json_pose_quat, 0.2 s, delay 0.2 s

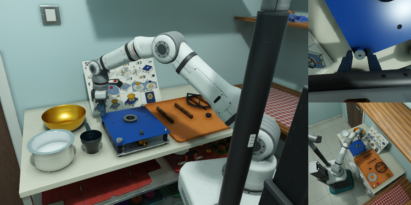R 536 480 80, 0 -1 -100, -100 7 0, 32. Base. Camera -451 436 585, 89 -18 -42, -19 -98 3
{"arm": {"position": [0.536, 0.480, 0.080], "rotation": [0.004, 0.680, -0.733, 0.002], "gripper": 0.032}, "base": [0.000, 0.000, 0.000]}

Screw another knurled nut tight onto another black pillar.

{"arm": {"position": [0.537, 0.480, 0.080], "rotation": [0.004, 0.937, -0.349, 0.000]}}
